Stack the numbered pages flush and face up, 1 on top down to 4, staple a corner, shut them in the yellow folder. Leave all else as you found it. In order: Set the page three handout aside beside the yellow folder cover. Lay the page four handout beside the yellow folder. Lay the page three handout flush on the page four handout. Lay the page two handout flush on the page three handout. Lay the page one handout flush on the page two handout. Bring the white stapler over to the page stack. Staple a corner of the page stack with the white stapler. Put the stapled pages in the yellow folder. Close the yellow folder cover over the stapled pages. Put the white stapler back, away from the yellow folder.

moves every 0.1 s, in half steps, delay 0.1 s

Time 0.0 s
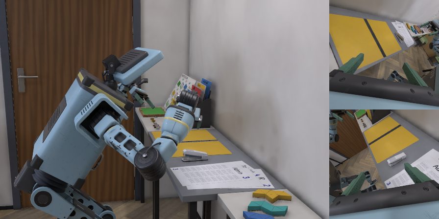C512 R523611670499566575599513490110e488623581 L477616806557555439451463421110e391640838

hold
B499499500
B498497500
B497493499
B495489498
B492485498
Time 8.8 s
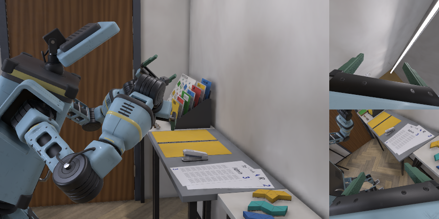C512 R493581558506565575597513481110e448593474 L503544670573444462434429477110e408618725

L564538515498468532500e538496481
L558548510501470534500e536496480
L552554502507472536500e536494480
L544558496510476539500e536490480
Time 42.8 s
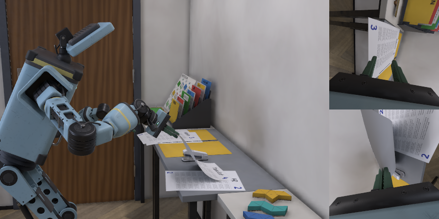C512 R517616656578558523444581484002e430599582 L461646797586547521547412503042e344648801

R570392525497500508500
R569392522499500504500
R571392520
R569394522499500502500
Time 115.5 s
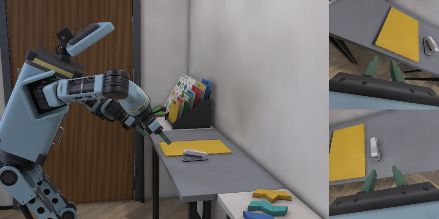C512 R506634684562577514523500403044e455556609 L475643751573567513529487405034e407625814

hold
hold
hold
hold
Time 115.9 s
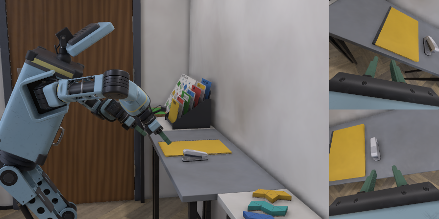C512 R506634684562577514523500403044e455556609 L475643751573567513529487405034e407625814

done
